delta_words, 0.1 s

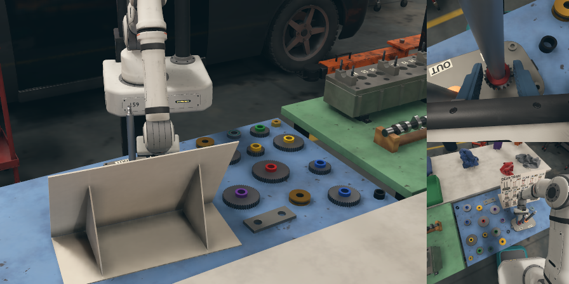R -144 834 1445, -10 67 74, 99 0 13, 42. Base. Camera 902, 1 48 88, 100 -2 0

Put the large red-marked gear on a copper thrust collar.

R right 1 up 3 near 5 tipaway 0 B500500500
